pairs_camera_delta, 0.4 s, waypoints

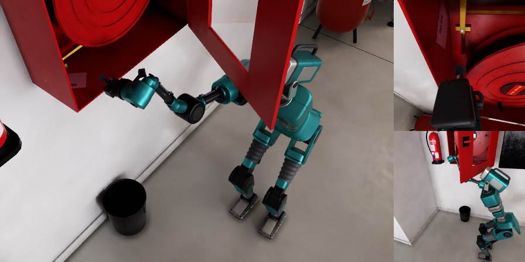R -320 -179 1476, -76 -39 52, -28 -53 -80, 40. Camera 2354, 1 -62 -79

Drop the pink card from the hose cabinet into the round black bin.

position x=-104 y=-2 z=+57 rotation rx=-12.2 ry=-0.9 rz=-18.3
